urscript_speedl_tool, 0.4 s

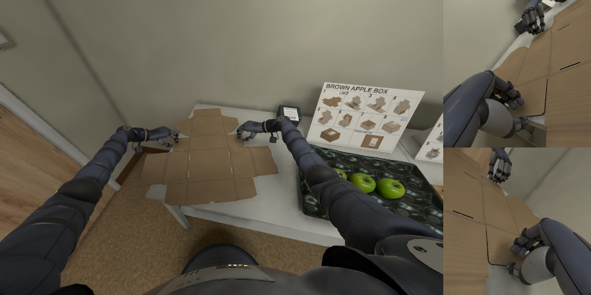R 114 590 561, -35 93 12, -88 -38 30, 14, tips 15 34 124, 21 62 125, 4 62 125, -12 62 122, -28 65 109. L -257 591 525, 32 93 19, -81 37 -46, 17, tips 14 -30 125, 21 -62 125, 4 -62 125, -12 -63 122, -28 -65 109. Camera 609, 0 77 64, 100 0 0

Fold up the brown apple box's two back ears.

speedl(in_tool([0.007, 0.024, -0.012, 0.00, 0.00, 0.00]), a=5) # right
rq_move(210) # right
set_thumb([0.000, -0.002, 0.000]) # right
set_index([0.000, 0.000, 0.000]) # right
set_middle([0.000, 0.000, 0.000]) # right
set_ring([0.000, 0.000, 0.000]) # right
set_little([0.000, 0.000, 0.000]) # right
speedl(in_tool([0.007, -0.022, -0.014, 0.00, 0.00, 0.00]), a=5) # left
rq_move(239) # left
set_thumb([0.004, -0.004, -0.001]) # left
set_index([0.000, 0.000, 0.000]) # left
set_middle([0.000, 0.000, 0.000]) # left
set_ring([0.000, 0.000, 0.000]) # left
set_little([0.000, 0.000, 0.000]) # left
